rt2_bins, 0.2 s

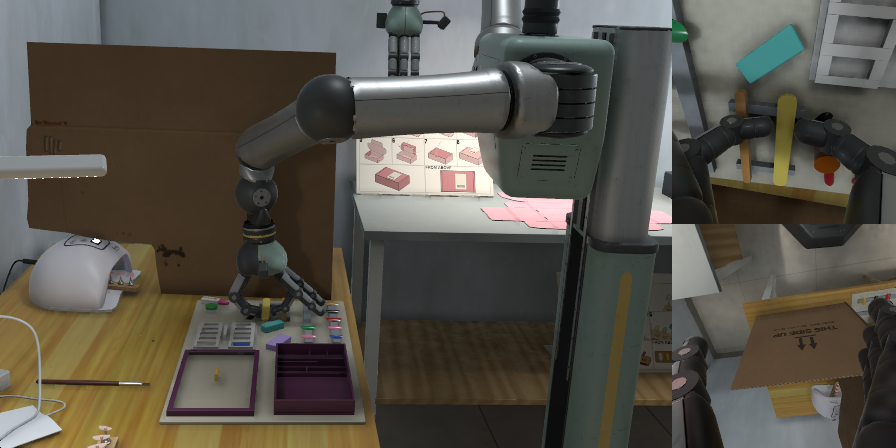R 279 -251 433, 0 0 -100, 0 100 0, 126, tips 0 -75 145, 23 74 147, 0 74 147, -23 74 147. L 527 82 14, -9 -1 -100, 99 7 -9, 15, tips 0 17 129, 23 -101 131, 0 -16 131, -23 -103 129. Base. Camera 385 1426 565, 1 -96 -27, -100 -2 3

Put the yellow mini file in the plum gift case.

0 128 128 128 128 128 128 0 128 128 128 128 128 128 128 128 128 128 128 128 128 128 128 128 128 128 243 128 125 128 128 128 128 128 132 128 128 128 128 128 128 128
